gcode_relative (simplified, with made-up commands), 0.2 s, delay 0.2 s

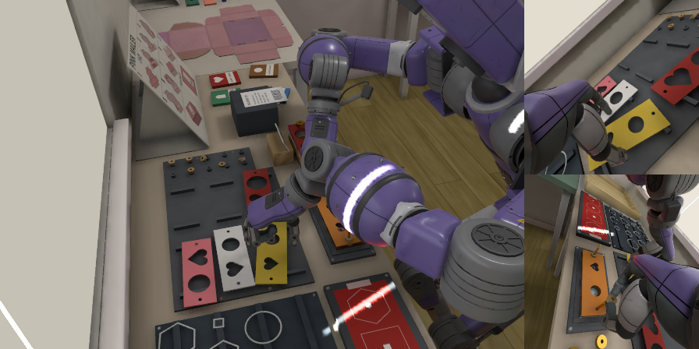R 420 -70 61, 0 0 -100, 48 88 0, 4, tips 18 33 107, 18 59 108, 6 44 70, -10 41 62. L 563 50 42, 0 0 -100, -97 24 0, 43, tips 15 -7 124, 15 -86 126, 6 -44 75, -10 -40 66. Base. Camera 666 669 717, -12 -77 -63, -98 21 -7

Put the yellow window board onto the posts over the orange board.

T1 G91 G1 X-0.2 Y0.2 Z-9.8 A0.0 B0.0 C0.0 S0.4
T2 G91 G1 X-0.6 Y0.1 Z-8.1 A0.0 B0.0 C0.0 S42.4
T2 M100 (thumb) -0.5 -1.0 -0.1
T2 M100 (index) 0.0 1.1 0.0
